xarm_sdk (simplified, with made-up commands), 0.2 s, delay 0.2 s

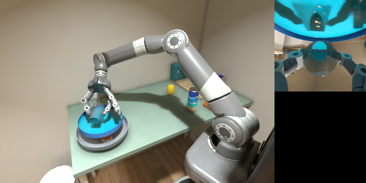R 552 293 172, -54 58 -61, -73 -68 0, 47, tips 0 -38 176, 30 100 174, 0 33 178, -30 100 173. Base. Camera 4 535 614, 63 -58 -52, -70 -71 -5
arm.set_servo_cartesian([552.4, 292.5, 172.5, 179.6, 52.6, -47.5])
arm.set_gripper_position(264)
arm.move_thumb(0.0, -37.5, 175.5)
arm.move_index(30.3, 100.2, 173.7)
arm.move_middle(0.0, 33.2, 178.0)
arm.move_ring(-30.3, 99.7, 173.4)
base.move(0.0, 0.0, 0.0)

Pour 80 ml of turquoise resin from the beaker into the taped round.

arm.set_servo_cartesian([552.8, 291.9, 183.3, 180.0, 26.2, -47.2])
arm.set_gripper_position(181)
arm.move_thumb(0.0, -33.1, 174.7)
arm.move_index(30.3, 100.6, 173.6)
arm.move_middle(0.0, 26.9, 176.3)
arm.move_ring(-30.3, 99.8, 173.4)
base.move(0.1, 0.0, 0.0)
